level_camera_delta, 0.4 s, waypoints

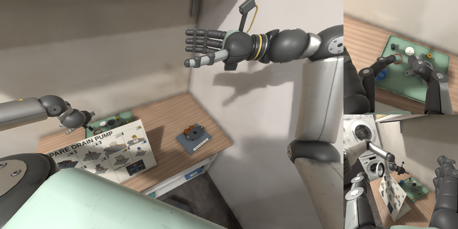R 52 137 348, -99 7 9, 9 2 100, 126, tips 0 -75 145, 23 74 147, 0 74 147, -23 74 147. L -487 533 427, -45 70 56, 75 -4 66, 22, tips 0 23 145, 23 -99 132, 0 -17 147, -23 -99 132. Base. Camera 740, 0 76 65, 100 0 0

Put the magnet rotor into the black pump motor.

R500500500500500500500 L464549525493468502490t500496499i500496497m500503498r500496497 B500500500
